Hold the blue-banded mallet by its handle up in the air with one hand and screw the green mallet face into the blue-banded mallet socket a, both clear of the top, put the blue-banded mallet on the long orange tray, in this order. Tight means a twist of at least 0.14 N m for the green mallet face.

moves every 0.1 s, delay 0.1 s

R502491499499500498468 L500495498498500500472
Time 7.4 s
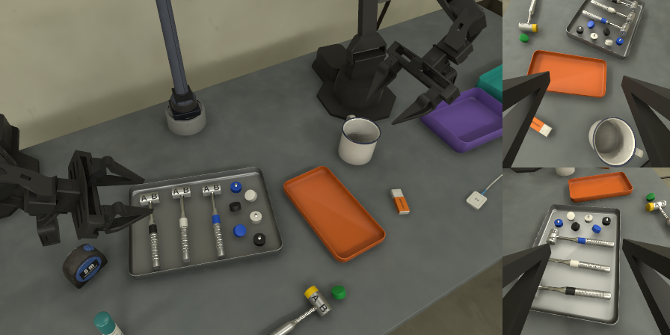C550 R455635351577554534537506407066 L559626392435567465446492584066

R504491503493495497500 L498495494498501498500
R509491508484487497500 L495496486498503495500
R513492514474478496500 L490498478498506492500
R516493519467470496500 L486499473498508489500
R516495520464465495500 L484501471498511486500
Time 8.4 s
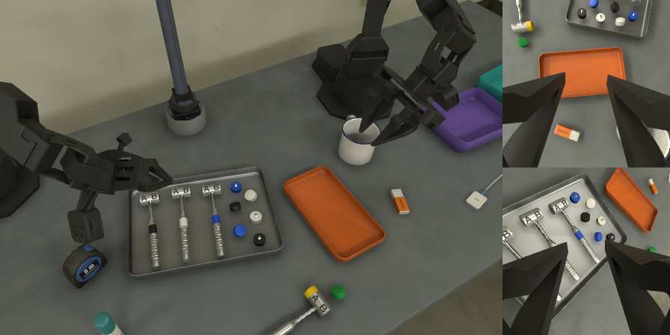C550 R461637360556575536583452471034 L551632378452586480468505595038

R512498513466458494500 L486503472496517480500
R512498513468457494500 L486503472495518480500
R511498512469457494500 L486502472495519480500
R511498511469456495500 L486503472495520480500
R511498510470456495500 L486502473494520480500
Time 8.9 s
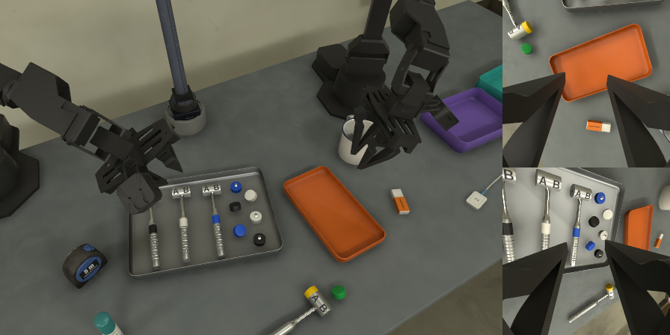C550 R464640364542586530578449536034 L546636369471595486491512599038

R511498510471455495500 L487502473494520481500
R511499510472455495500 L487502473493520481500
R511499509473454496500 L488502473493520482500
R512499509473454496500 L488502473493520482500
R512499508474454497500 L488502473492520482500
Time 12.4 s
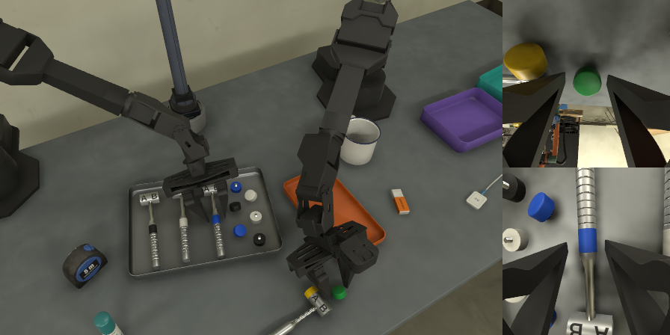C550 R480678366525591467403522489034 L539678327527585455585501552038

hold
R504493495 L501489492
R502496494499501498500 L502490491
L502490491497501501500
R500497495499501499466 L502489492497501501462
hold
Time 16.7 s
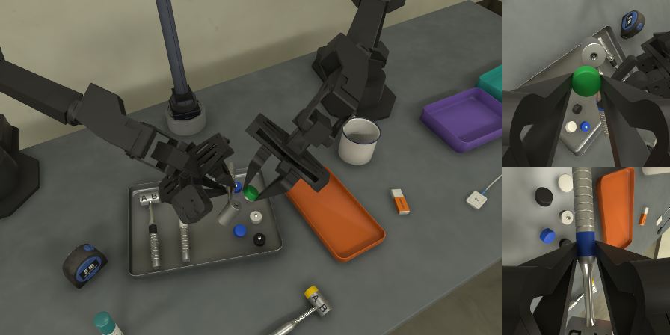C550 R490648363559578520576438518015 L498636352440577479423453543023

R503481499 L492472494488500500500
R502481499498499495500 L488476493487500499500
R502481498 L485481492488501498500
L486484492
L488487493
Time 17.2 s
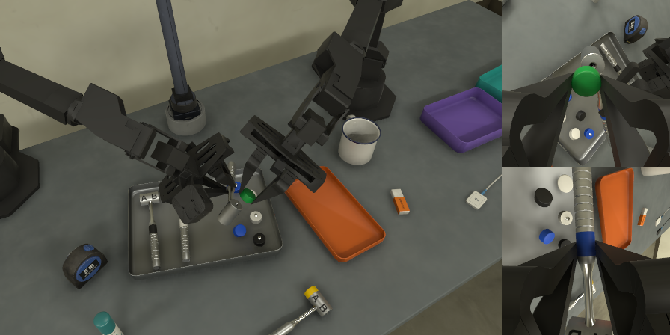C550 R490648363559578521575437519015 L496635350443577473422458547023

hold
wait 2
L496487497
hold
L495487497497499502500
L494488497497499503500
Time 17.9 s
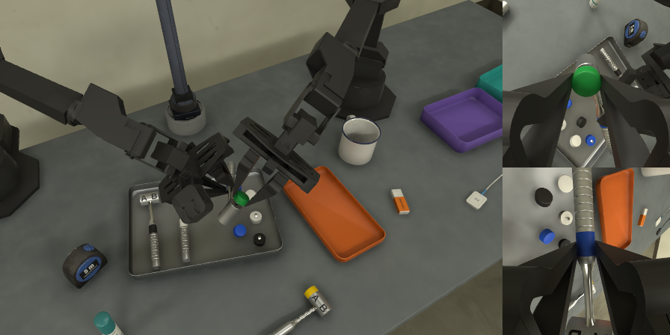C550 R490648363559578521575437519015 L494635348443577471422461548023

hold
hold
L495492500499501501500
L495494500
hold
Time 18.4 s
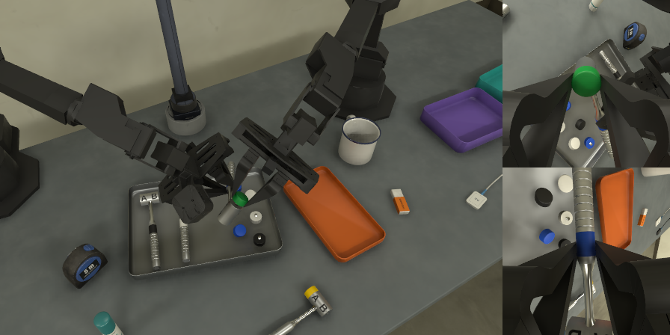C550 R490648363559578521575437519015 L494635348443576470422460548023

L495491499
L495491500498501500500
L496492502499502500500
L496492503
hold
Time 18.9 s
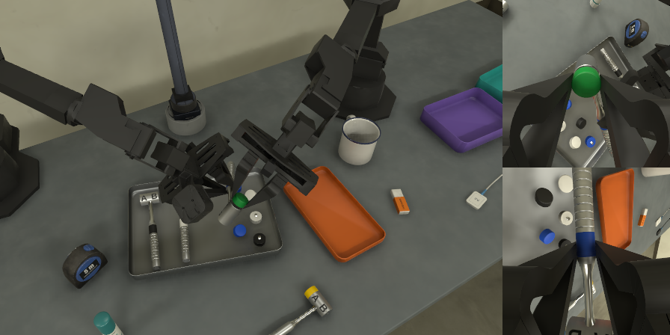C550 R490648363559578521575437519015 L494636348443577471422461548023

hold
L496492502485520493500
L496492502471540486500
L496492502460555481500
L495492501456559480500
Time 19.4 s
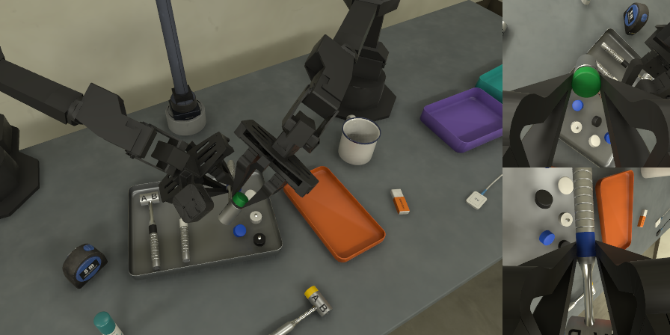C550 R490648364559578521575437519015 L494636349444578472434479573023

L495492501455560480500
L495491501455560480500
L494491501455560479500
L494491502456560479500
L494492502455560479500
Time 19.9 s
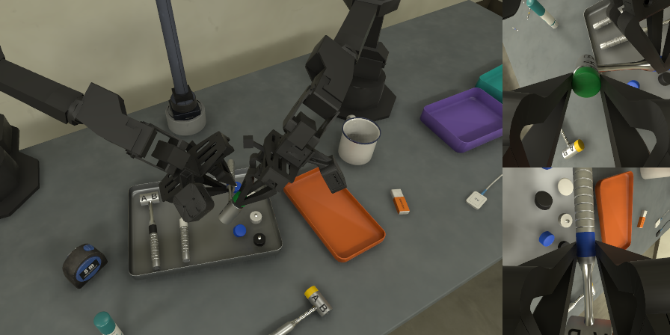C550 R490648364559578522575437519015 L494637348444578472516544588023

L494492502455560479500
L494490502455560479500
L495489502455560479500
L496488502454560479500
L496487501454560479500
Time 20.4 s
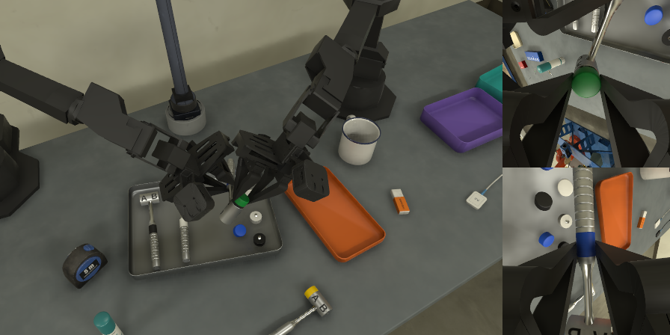C550 R490648365559578522575437520015 L494636348444577471580560505023

R502480493 L497485501454560479500
L498484501454559479500
L499483500453559479500
L499482500453559479500
L500481499452559479500
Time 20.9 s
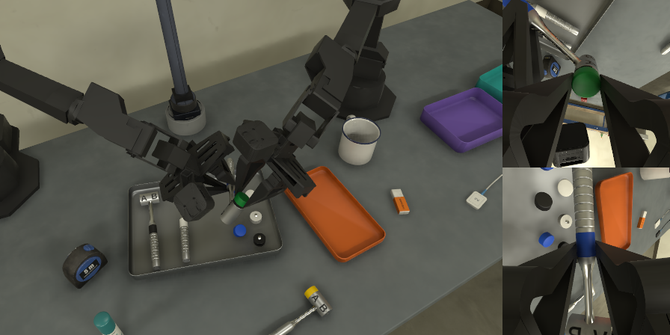C550 R490648365559578522575437520015 L494636348443577472553508416023

L500479499452558479500
L501478499452558479500
L502477498452558479500
L502476498451558479500
L503474498451558479500
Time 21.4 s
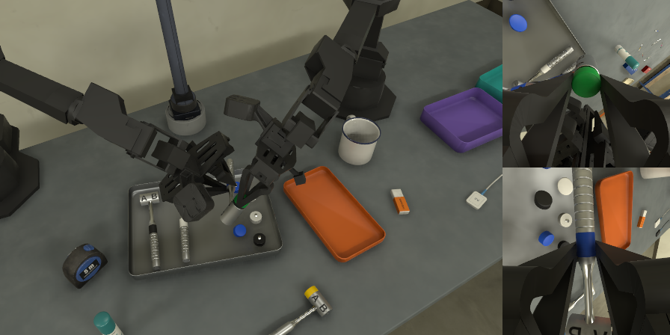C550 R490648364559578521575437520015 L494637349444578472458444429023

L503473497451557480500
L503472497453554481500
L503472497464538487500
L503472497478520495500
hold
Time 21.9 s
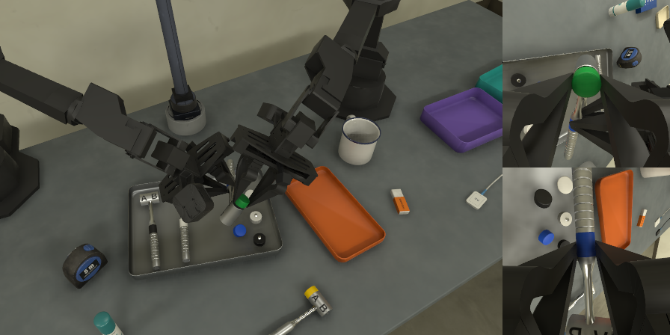C550 R490648364560578521575437519015 L494637348444578472419442502023

hold
L503472498494500503514
hold
hold
hold
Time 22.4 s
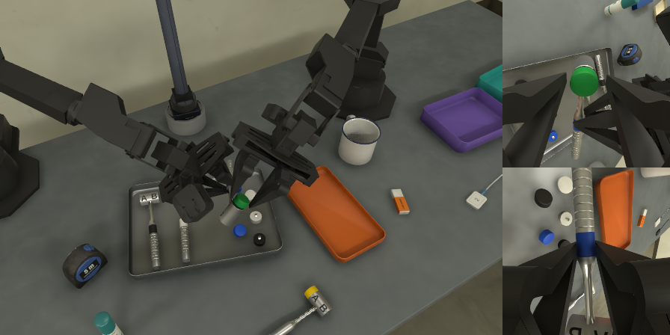C550 R490648364559578521575437520015 L494636348443577471418443507037

L502476498497496504500
L502477498508482509500
L502477498522464516500
L502478499532452521500
L502479499535447524500
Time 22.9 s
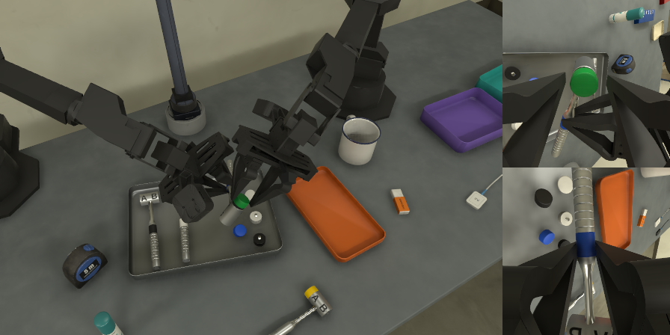C550 R490648364559578521575437520015 L495635348444577470426437477037

L501479498536446524500
L501479499537446524500
L501480499537446524500
L500480499537446524500
L500480498537445524500
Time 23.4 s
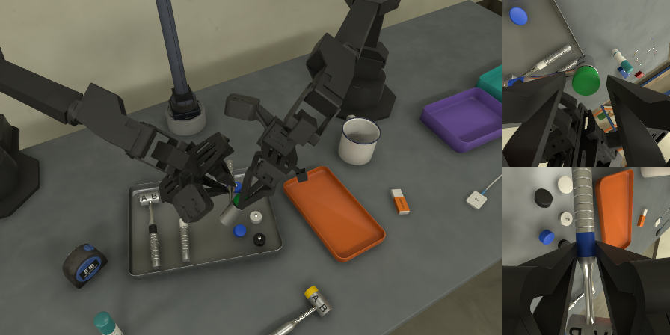C550 R490648364559578521575437520015 L495635348444577471492460409037

L500481498537445524500
L500481498537445524500
L500482498537446524500
L500482498537446524500
L500483498537446524500
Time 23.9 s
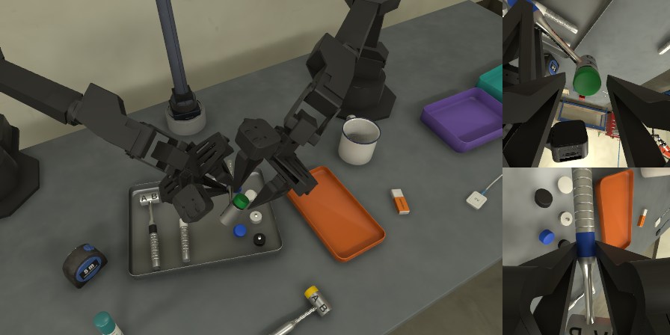C550 R490648364559578521575437520015 L495635348444577471567522429037

L500484498537445524500
L500484499538445524500
L500485499538445523500
L500486500538446523500
L500486500538446523500
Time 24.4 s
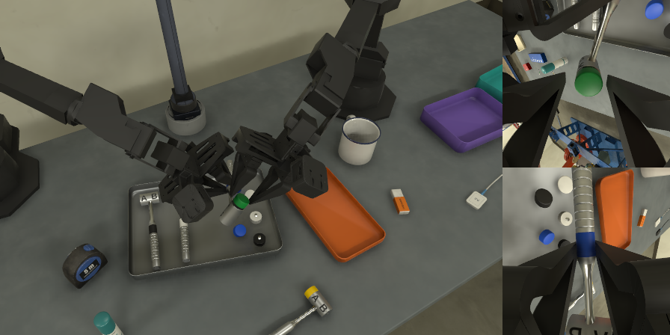C550 R490648364559578521575437520015 L494635348443577470575563520037

L500486500538445523500
L499487500538445523500
L499487499538445523500
L499487499538446523500
L499488500538446523500
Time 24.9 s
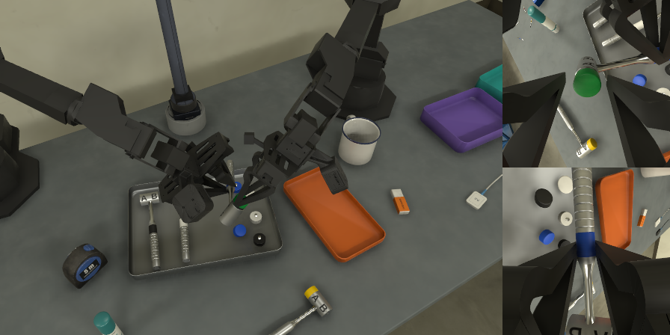C550 R490648364559578521575437520015 L495635348444577470509541591037

L499488500538446523500
L499489500538446523500
L499489500538446523500
L499490499536448522500
L499490499526463516500
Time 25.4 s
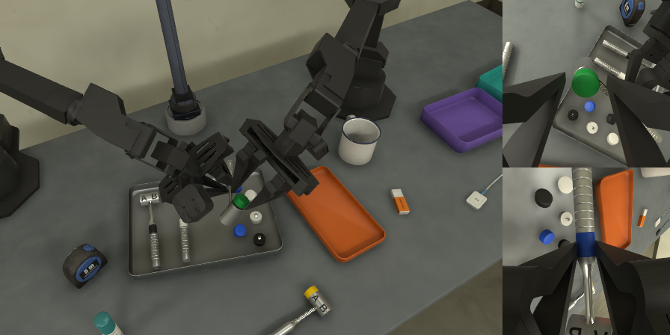C550 R490648364559578521575437520015 L495635348444577470430474566037

L499490499513480509500
hold
hold
L499494500
L499498501498501501500
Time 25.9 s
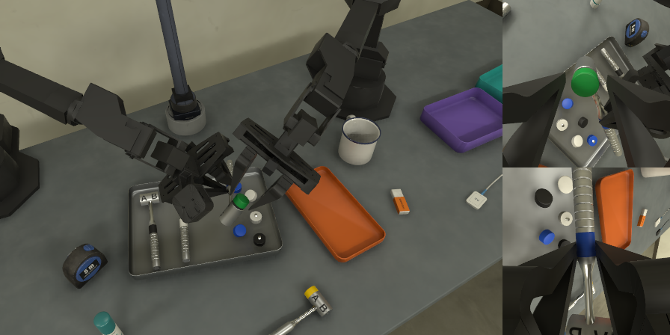C550 R490648364559578521575437520015 L495635348444577471422462549037

hold
L498496501498501501462
hold
hold
hold
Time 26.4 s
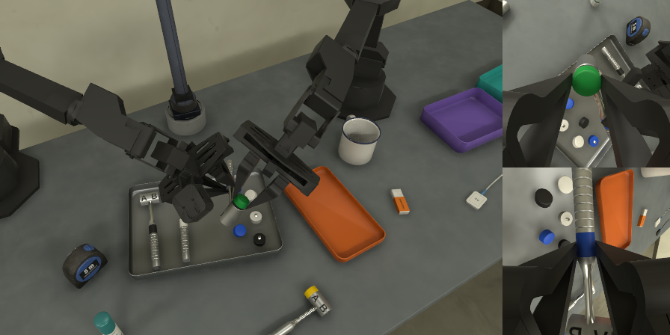C550 R490648364559578521575437520015 L495637348444577471422462550024

L499493500496503500500
L498492500484519493500
L498491501471538486500
L498491501460552481500
L498490501456558479500
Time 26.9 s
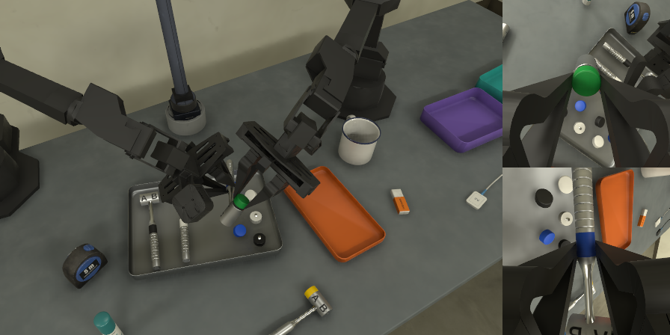C550 R490648364559578521575437520015 L495637348444577471435481573023

L498489500455559478500
L498489501455559478500
L497488501455559478500
L497488501455559478500
L497487501454559478500
